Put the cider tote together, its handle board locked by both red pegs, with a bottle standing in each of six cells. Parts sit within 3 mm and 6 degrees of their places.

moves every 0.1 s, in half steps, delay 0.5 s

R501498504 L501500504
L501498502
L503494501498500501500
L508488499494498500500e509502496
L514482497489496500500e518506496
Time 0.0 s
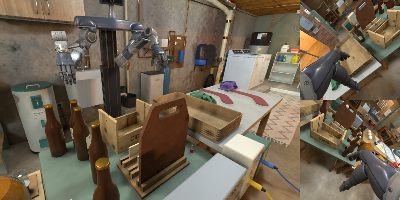C522 R399550441500600500554500416096t515488623i521606624m504606625r487607622l472604602e358553509 L516537502500600500446500584096t515512623i521394624m504394625r487393622l472396602e448534544

L517474494485494501500e525506493
L521466492481494501500e531506491
L524458491478494500500e537506490
L527452492477494500500e543506490
L527446492473496502500e550508492
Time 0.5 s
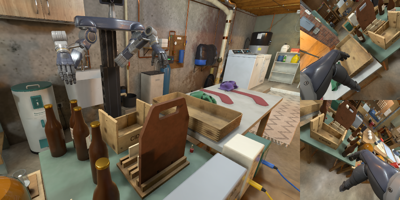C522 R399550441500600500554500416096t515488623i521606624m504606625r487607622l472604602e358553509 L517535501500600497445502584096t515512623i521394624m504394625r487393622l472396602e450535543

L528440494470496500500e557510493
L526436496470496500500e562510496
L525434499471500498500e568510498
L522430500471504496500e571508501
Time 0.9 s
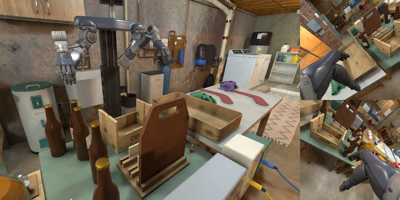C522 R400550441500600500554500416096t515488623i521606624m504606625r487607622l472604602e358553509 L521527498500599483442514580096t515512623i521394624m504394625r487393622l472396602e458536541

L517428504471506496500e575508506
L512428508472508493500e581506510
L508428510475512490500e582504514
L504428511477516485500e586498519
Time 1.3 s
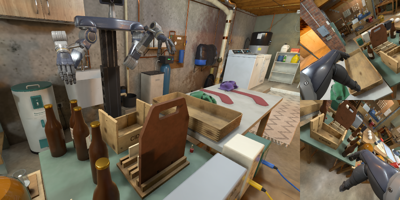C522 R400550441500600500554500416096t515488623i521606624m504606625r487607622l472604602e358553509 L527514495501593462440531574096t515512623i521394624m504394625r487393622l472396602e472538539

L501428515480518482500e588494525
L496430518483520478500e590488528
L491432521485524476500e590484535
L483436523488524473500e591480543
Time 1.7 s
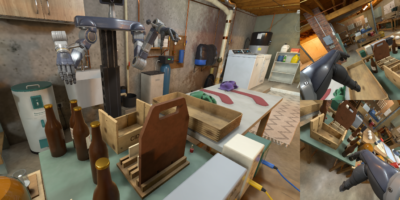C522 R400550441500600500554500416096t515488623i521606624m504606625r487607622l472604602e358553509 L531498495503583444446548569096t515512623i521394624m504394625r487393622l472396602e490539541

R499498503 L479446525494524472500e592474551
L476456526498524473500e590468558
L474470527504522475500e585464566
L474484529511520477500e582460576
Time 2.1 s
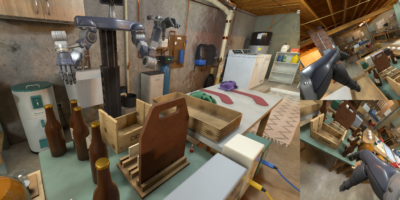C522 R400550441500600500554500416096t515488623i521606624m504606625r487607622l472604602e358553509 L530482497506574433464564568096t515512623i521394624m504394625r487393622l472396602e510536547

L475498531516520479500e573456581
L479512529520518484500e565456589
L484524532524514489500e553454591
L489536534527512492500e544454595
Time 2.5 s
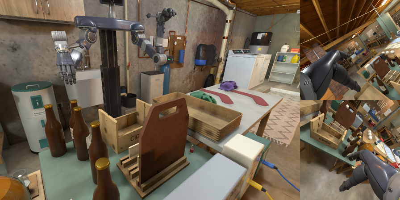C522 R399550441500600500554500416096t515488623i521606624m504606625r487607622l472604602e357553509 L526471502509570430491571570096t515512623i521394624m504394625r487393622l472396602e530529560

L494544536531508497500e535450598
L501548538533504503500e526450597
L505550541533502507500e515454592
L506550545531500510500e507458587
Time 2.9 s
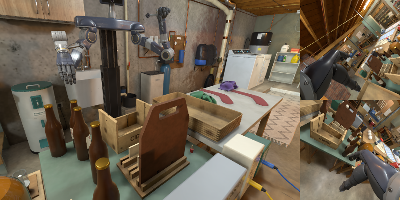C522 R399550441500600500554500416096t515488623i521606624m504606625r487607622l472604602e357553509 L521473508511578438511561579096t515512623i521394624m504394625r487393622l472396602e545518579

L509548546530496512500e500460585
L509544546527494515500e492458582
L508540544526492518500e489464574
L507536542523490517500e486466561
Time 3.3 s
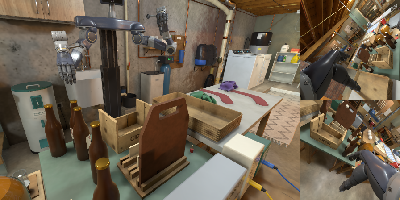C522 R400550441500600500554500416096t515488623i521606624m504606625r487607622l472604602e357553509 L520483517510590458516540590096t515512623i521394624m504394625r487393622l472396602e551507601

L506530538521490516500e486468552
L504524535516492515500e485474546
L505520530514492514500e485480540
L504516526511492513500e485478533
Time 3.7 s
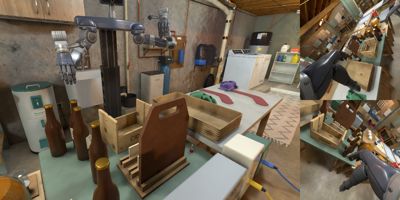C522 R400550441500600500554500416096t515488623i521606624m504606625r487607622l472604602e358553509 L522494527501598479509520597096t515512623i521394624m504394625r487393622l472396602e549499619

L501512521508494510500e488486526
L501506515507496506500e493488515
L499502509503496503500
hold
